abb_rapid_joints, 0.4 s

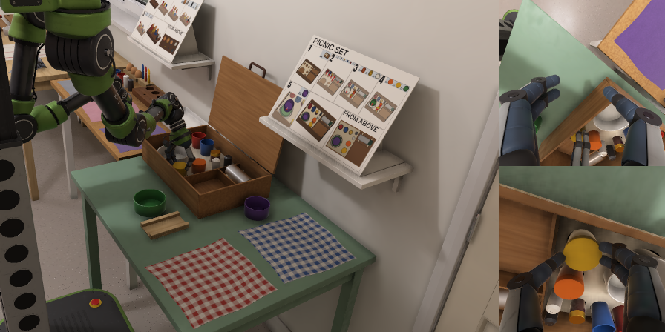R joints -45 30 57 -38 -101 -71, 506 115 76, 0 0 -100, -41 91 0, 48, tips 0 -33 145, 12 32 146, -12 33 147. L joints 13 -23 132 -14 -72 -158, 355 313 152, 0 0 -100, 82 57 0, 64, tips 0 41 145, 12 -40 146, -12 -40 146. Torso joints 678. Base. Camera -219 -1369 1027, 50 71 -49, 84 -53 9
T_ROB_R: MoveAbsJ [-45.3,30.4,56.6,-37.5,-101.0,-71.4], vmax, fine, tool0;
T_ROB_R: g_MoveTo 48.1;
T_ROB_R: Set_thumb [0.0,-32.9,144.8];
T_ROB_R: Set_index [11.5,32.0,146.2];
T_ROB_R: Set_middle [-11.5,32.7,146.5];
T_ROB_L: MoveAbsJ [13.3,-23.4,132.3,-14.4,-71.6,-158.3], vmax, fine, tool0;
T_ROB_L: g_MoveTo 64.0;
T_ROB_L: Set_thumb [0.0,41.1,145.0];
T_ROB_L: Set_index [11.5,-39.9,146.2];
T_ROB_L: Set_middle [-11.5,-40.3,146.3];
Set_torso [677.9];
Set_base [0.0,0.0,0.0];

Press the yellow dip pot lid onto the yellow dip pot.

T_ROB_R: MoveAbsJ [-45.3,30.5,55.8,-37.5,-100.5,-71.0], vmax, fine, tool0;
T_ROB_R: g_MoveTo 32.5;
T_ROB_R: Set_thumb [0.0,-8.9,137.8];
T_ROB_R: Set_index [11.5,13.0,142.2];
T_ROB_R: Set_middle [-11.5,12.7,141.5];
T_ROB_L: MoveAbsJ [13.3,-23.4,132.4,-14.4,-71.7,-158.4], vmax, fine, tool0;
T_ROB_L: g_MoveTo 64.6;
T_ROB_L: Set_thumb [0.0,41.3,145.0];
T_ROB_L: Set_index [11.5,-40.2,146.2];
T_ROB_L: Set_middle [-11.5,-41.5,146.3];
Set_base [-0.1,0.1,0.0];
